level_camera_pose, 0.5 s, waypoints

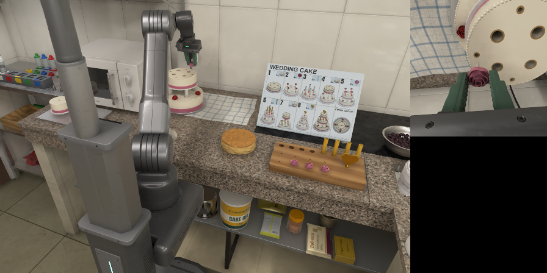R -70 501 1461, 9 97 24, -94 0 35, 27. Base. Camera 743, 0 54 84, 100 1 0
R483625615509597524406500535027 B500500500

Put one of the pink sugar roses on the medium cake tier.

R483626615509597525406500535022
